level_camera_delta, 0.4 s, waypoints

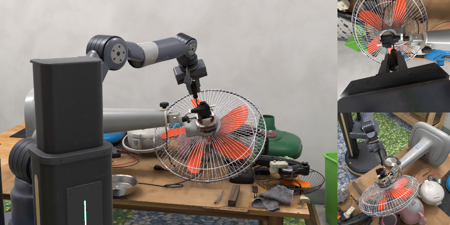R 97 312 1762, 19 79 58, -95 30 -9, 21. Camera 683, 0 22 98, 100 -1 0

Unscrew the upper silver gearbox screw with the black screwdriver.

R501500499522588564480
